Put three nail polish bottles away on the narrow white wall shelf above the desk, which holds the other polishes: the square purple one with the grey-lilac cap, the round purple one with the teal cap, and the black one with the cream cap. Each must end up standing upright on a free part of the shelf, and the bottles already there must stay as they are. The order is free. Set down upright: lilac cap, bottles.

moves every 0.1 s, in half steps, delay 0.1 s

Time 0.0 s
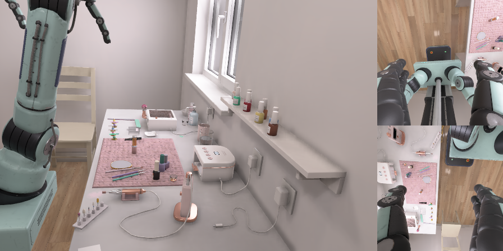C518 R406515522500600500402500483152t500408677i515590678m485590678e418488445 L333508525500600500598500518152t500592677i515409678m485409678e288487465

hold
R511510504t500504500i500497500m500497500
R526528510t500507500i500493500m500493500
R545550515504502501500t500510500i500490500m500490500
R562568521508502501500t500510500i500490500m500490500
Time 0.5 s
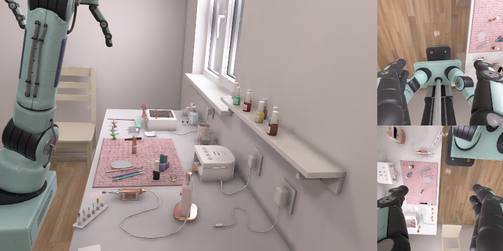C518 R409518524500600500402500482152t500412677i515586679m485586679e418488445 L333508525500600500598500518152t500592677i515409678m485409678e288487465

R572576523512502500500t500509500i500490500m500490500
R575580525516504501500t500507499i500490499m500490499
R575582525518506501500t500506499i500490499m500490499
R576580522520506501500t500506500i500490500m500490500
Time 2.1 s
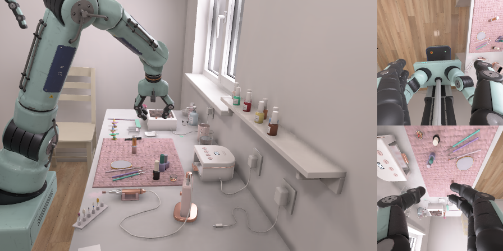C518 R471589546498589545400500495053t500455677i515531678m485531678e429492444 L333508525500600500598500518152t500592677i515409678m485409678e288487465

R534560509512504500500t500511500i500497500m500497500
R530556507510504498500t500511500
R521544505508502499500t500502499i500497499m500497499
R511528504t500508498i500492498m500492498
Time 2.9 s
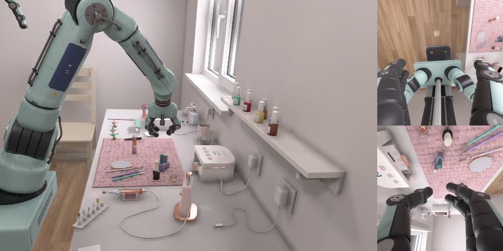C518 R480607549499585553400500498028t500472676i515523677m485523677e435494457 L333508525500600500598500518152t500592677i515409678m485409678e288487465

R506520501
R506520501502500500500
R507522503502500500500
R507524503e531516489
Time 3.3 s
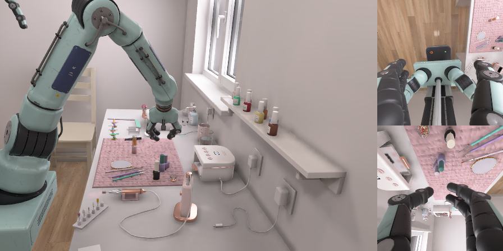C518 R481611549499584554400500499030t500473677i515525678m485525678e439496458 L333508525500600500598500518152t500592677i515409678m485409678e288487465

R504532501e538522486
R504542499e544528485
R502538502e539526488
R500520502e519514495
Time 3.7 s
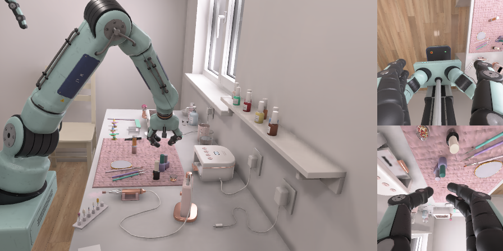C518 R482619549499584554400499499030t500473677i515526678m485526678e447501455 L333508525500600500598500518152t500592677i515409678m485409678e288487465

Re502502500
hold
hold
R498522498
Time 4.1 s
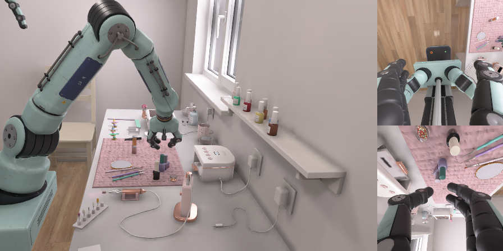C518 R482621550499584554400500499030t500473677i515526678m485526678e450503455 L333508525500600500598500518152t500592677i515409678m485409678e288487465

R496544499
R496554501e546536495
R498554500e544538495
R498544498e533530501
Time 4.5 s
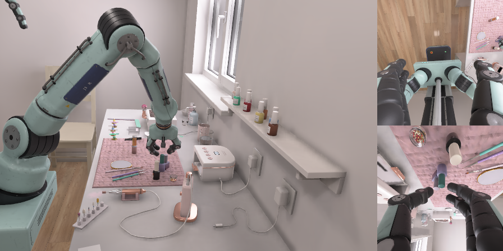C518 R481628550499584554400499499030t500473677i515526678m485526678e456507454 L333508525500600500598500518152t500592677i515409678m485409678e288487465

R498530498
R500516500
hold
hold
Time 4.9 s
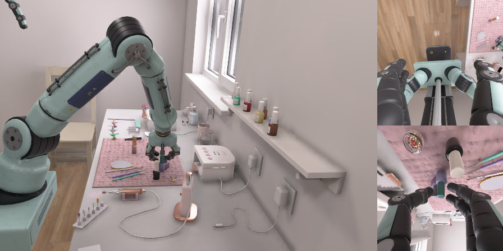C518 R481636550499584554400499499030t500473677i515526678m485526678e461512455 L333508525500600500598500518152t500592677i515409678m485409678e288487465

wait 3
R500502498t500504500i500496500m500496500
R500504498t500506500i500495500m500495500
R500504498t500506500i500495500m500495500
Rt500506500i500494500m500494500
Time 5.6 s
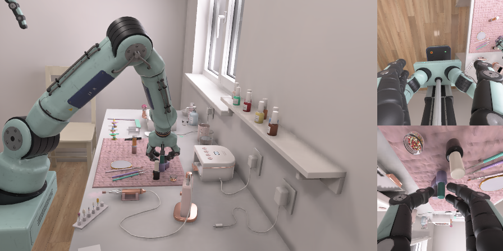C518 R481636549499584554400500499027t500475677i515524678m485524678e461512455 L333508525500600500598500518152t500592677i515409678m485409678e288487465

Rt500506500i500495500m500495500
Rt500506500i500494500m500494500
Rt500506500i500494500m500494500
Rt500501500i500499500m500494500
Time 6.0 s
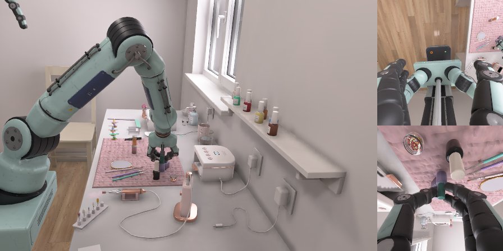C518 R481636549499584554400500499012t500483677i515517679m485517678e462512455 L333508525500600500598500518152t500592677i515409678m485409678e288487465

Rt500506497i500496498m500496498
Rt500511494i500492496m500493496
Rt500514494i500490496m500493496
Rt500510496i500492497m500494497
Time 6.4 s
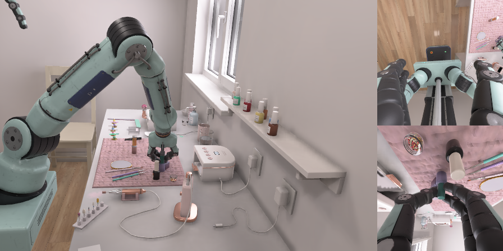C518 R481636549499584554400500499009t500484677i515516678m485515678e461512455 L333508525500600500598500518152t500592677i515409678m485409678e288487465

hold
hold
R497476496t500510496i500491497m500493498
R497454492
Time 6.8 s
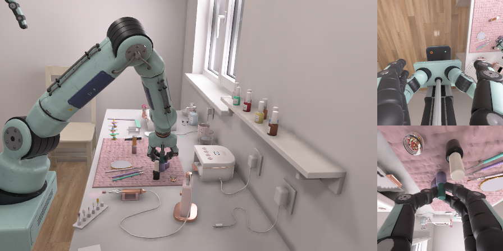C518 R481636549499584554400500499008t500485676i515516678m485515678e462512455 L333508525500600500598500518152t500592677i515409678m485409678e288487465

R496444486
R496446486t500512495i500490496m500492497
R498446488t500513495i500489496m500491497
R500446488
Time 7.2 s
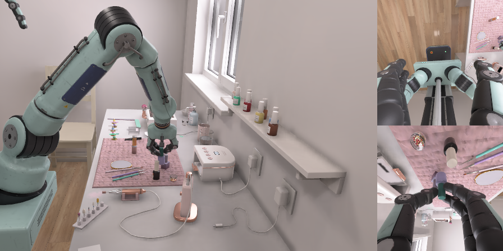C518 R480625547499584554400500499008t500485676i515516678m485515678e454506451 L333508525500600500598500518152t500592677i515409678m485409678e288487465

R501448484502502500500e472484464
R503450481502504500500m500491496e477488457
R505450481500504500500e477492457
R507448479500506502500e475494457
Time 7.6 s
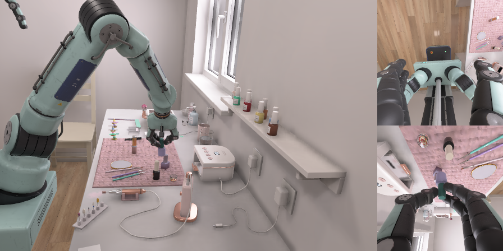C518 R481614544501584555400500501007t500486676i515516678m485514678e447501444 L333508525500600500598500518152t500592677i515409678m485409678e288487465

R512444474500510502500e474494449
R515440467500514500500e473496444
R520436460500518500500e472502438
R528430449500524500500e465502435
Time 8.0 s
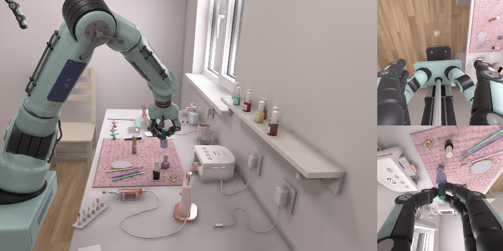C518 R483602538504584554400500508007t500486676i515516678m485514678e441500433 L333508525500600500598500518152t500592677i515409678m485409678e288487465

R539428439500528500500e456498442
R546432432500528500500e452494455
R550440429500528502500e454494465
R555446428500528502500
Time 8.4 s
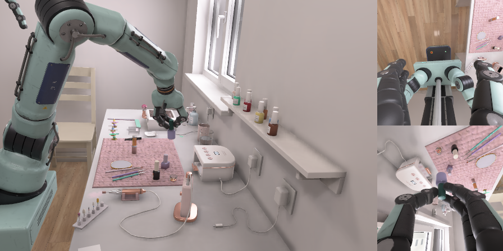C518 R491587525515584553404501527007t500486676i515516678m485514678e432499421 L333508525500600500598500518152t500592677i515409678m485409678e288487465

R557448428500528500500
R557448426500528500500
R555450426498528500500
R555450426498528500500
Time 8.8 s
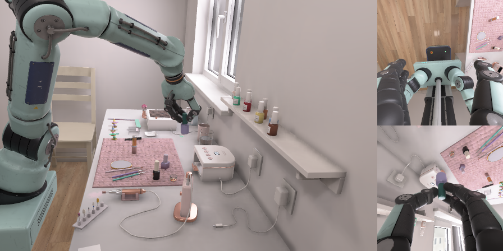C518 R503576510525584549411500546007t500486676i515516678m485514678e423498415 L333508525500600500598500518152t500592677i515409678m485409678e288487465

R557448428500530500500
R557448426500530500500
R557450426500528500500
R555450426500528500500
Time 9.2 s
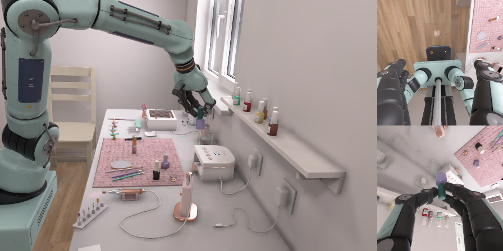C518 R516565494535584542423500564007t500486676i515516678m485514678e418497415 L333508525500600500598500518152t500592677i515409678m485409678e288487465

R557450428498528500500
R559450428498530500500
R562454429500530498500
R566460429500530498500
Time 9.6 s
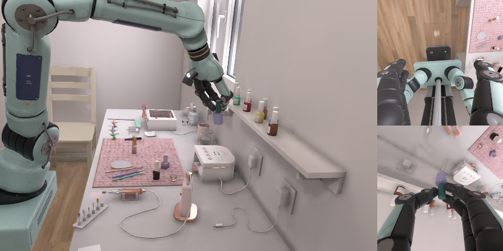C518 R528554478542584534438499578007t500486676i515516678m485514678e418495418 L333508525500600500598500518152t500592677i515409678m485409678e288487465

R572466430500528500500
R577472435498526500500
R574480442498522498500
R563490453500516498500i500488495
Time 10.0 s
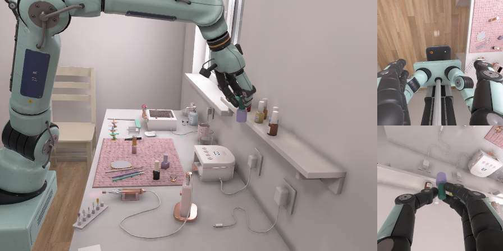C518 R544547463548584525455499589007t500486676i515516678m485514678e424494425 L333508525500600500598500518152t500592677i515409678m485409678e288487465

R557496463500512498500e542510524
R554498467500508498500e544514519
R550500472500506498500e543522505
R549504474e546528495
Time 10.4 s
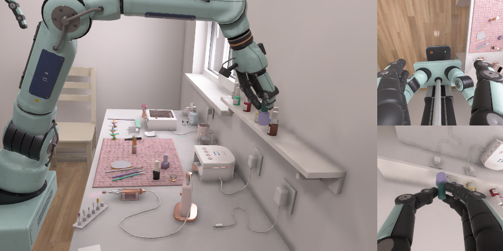C518 R557545454550584520464499593007t500486676i515516678m485514677e434497430 L333508525500600500598500518152t500592677i515409678m485409678e288487465

R549506474
R549508476
R549510478
R547510480
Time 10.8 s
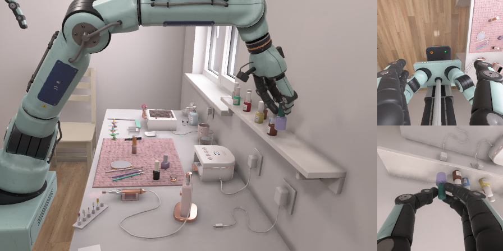C518 R567546448550584520465499594007t500486676i515516678m485514677e445504428 L333508525500600500598500518152t500592677i515409678m485409678e288487465

R528506487
R510502496
hold
hold
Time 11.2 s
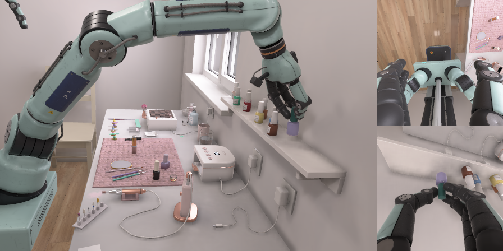C518 R574548446550584520465499594007t500486676i515516678m485514677e452510427 L333508525500600500598500518152t500592677i515409678m485409678e288487465

hold
R509512503499500504500
R515524506498500511500
R517530505500502510500
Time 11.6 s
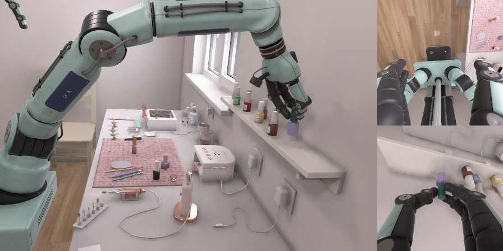C518 R574548446551584519465500594007t500486676i515516678m485514677e453511428 L333508525500600500598500518152t500592677i515409678m485409678e288487465

R513528504499502506500
R504520501
R500514502
R500508500500500500500
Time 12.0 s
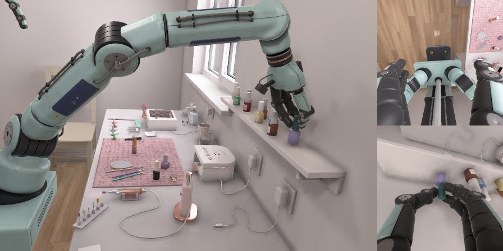C518 R577555447545587518466498594007t500486676i515516678m485514677e459515429 L333508525500600500598500518152t500592677i515409678m485409678e288487465

hold
R500504500
hold
Rt500509496i500491497m500494498
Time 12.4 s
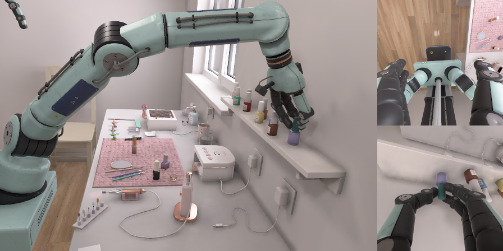C518 R577555447546587518466498594007t500485676i515516678m485514677e459515429 L333508525500600500598500518152t500592677i515409678m485409678e288487465

Rt500503499i500497499m500498499
Rt500499500i500501500m500501500
hold
Rt500499500i500501500m500501500
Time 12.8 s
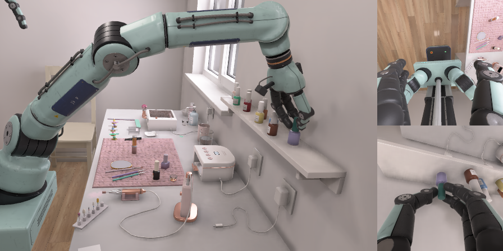C518 R577555447546587518466498594008t500485677i515516678m485515678e459515429 L333508525500600500598500518152t500592677i515409678m485409678e288487465

Ri500501500m500501500
Rt500497500i500503500m500503500
Rt500493500i500506500m500506500
Rt500493500m500507500
